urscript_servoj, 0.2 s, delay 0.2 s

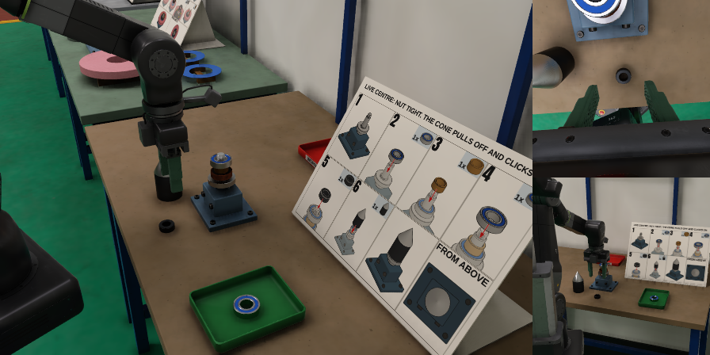R joints 24 13 105 0 61 -1, 346 -200 111, 1 0 -100, -39 -92 0, 56. Torso joints 391. Base. Camera -135 -875 595, 63 58 -51, 68 -74 0
servoj([0.4211, 0.2322, 1.8408, 0.0003, 1.0633, -0.0238])
rq_move(126)
set_torso([0.391])
set_base([0.000, 0.000, 0.0000])

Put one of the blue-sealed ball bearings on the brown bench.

servoj([0.3993, 0.3218, 1.5632, 0.0008, 1.2548, -0.0028])
set_base([0.000, 0.000, -0.0006])
